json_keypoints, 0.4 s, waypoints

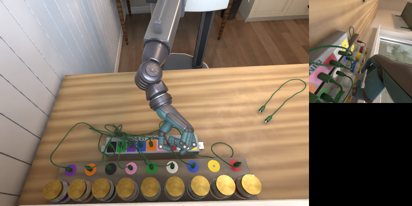R 878 -3 109, 86 -11 -50, 13 99 0, 7, tips 18 29 104, 18 67 105, 6 36 86, -8 31 78, -18 32 70. Base. Camera 1026 -17 582, -55 -11 -83, -12 99 -5
{"arm": {"points": [775.0, 9.7, 169.0, 876.2, -17.0, 108.9, 879.7, 10.1, 109.0], "thumb": [17.5, 29.1, 104.1], "index": [17.8, 66.6, 105.3], "middle": [6.2, 36.1, 86.1], "ring": [-8.2, 31.2, 77.9], "little": [-18.1, 32.3, 70.3]}, "base": [0.0, 0.0, 0.000]}

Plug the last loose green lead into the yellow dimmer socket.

{"arm": {"points": [761.3, 63.7, 178.9, 835.0, 4.2, 104.0, 849.0, 27.8, 104.0], "thumb": [17.5, 28.5, 103.8], "index": [17.2, 66.9, 104.5], "middle": [6.2, 35.8, 86.0], "ring": [-8.3, 31.0, 77.3], "little": [-17.6, 32.5, 70.5]}}
